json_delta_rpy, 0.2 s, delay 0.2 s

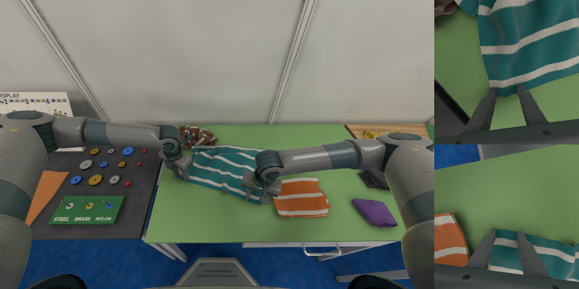R 408 -154 814, 0 0 -100, 32 95 0, 43. L 518 164 814, 1 -1 -100, -47 -88 0, 43. Base. Head 0 48. Camera 132 0 1468, 67 0 -74, 0 -100 0

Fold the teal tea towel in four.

{"right": {"position": {"x": 1.1, "y": 1.0, "z": 1.0}, "grip": 0.29}, "left": {"position": {"x": -0.2, "y": -1.0, "z": 0.0}, "rotation": {"roll": 0.4, "pitch": 0.0, "yaw": 0.1}, "grip": 0.29}}
